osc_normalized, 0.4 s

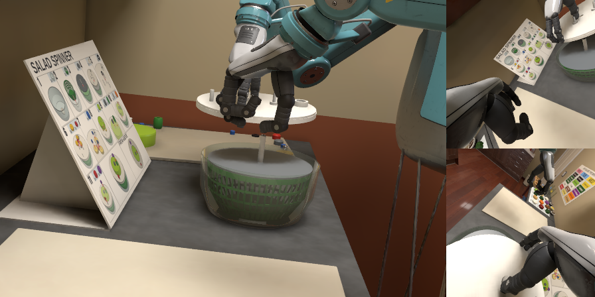R 428 -222 209, -14 -12 -98, 72 67 -18, 80, tips 15 0 125, 21 95 126, 4 95 125. L 571 46 222, 0 0 -100, -57 82 0, 10, tips 18 -29 107, 18 -65 108, 7 -44 74. Base. Camera 985 735 402, -46 -85 -25, -89 45 11

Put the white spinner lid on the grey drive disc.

[0.109, 0.390, -0.046, -0.003, -0.001, 0.030, -0.35, 0.000, 0.000, 0.000, 0.000, 0.000, 0.000, 0.000, 0.000, 0.000, 0.000, 0.000, 0.000, 0.000, 0.000, 0.000, 0.80, 0.000, 0.000, 0.000, 0.000, 0.000, 0.000, 0.000, 0.000, 0.000, 0.000, 0.000, 0.000]
